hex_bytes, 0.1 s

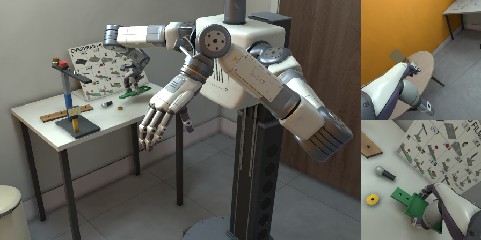R -258 781 1918, 12 99 -3, -66 10 74, 60, tips 15 9 124, 24 84 125, 6 84 125, -10 42 56, -22 41 51. L -30 407 747, 0 100 0, 84 0 54, 96, tips 15 12 123, 21 -106 124, 4 -106 125, -13 -107 122, -28 -104 102. Base. Camera 841, 0 45 90, 100 0 0

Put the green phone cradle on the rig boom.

89C7B37988B278C6CD880800800800800800800800800800800800800800800800800800800800800800000800800800800800800800800800800800800800800800800800800
